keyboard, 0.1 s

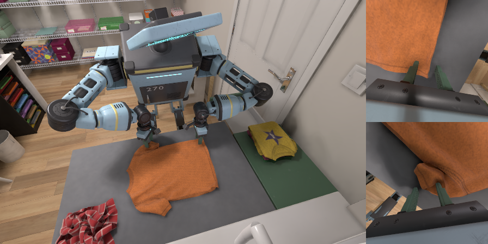R -191 774 576, 2 100 -5, -32 -4 -95, 44. L 92 778 599, 1 100 -8, -22 8 97, 42. Base. Camera 1553, 0 73 69, 100 0 0

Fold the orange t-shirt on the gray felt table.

R> f1
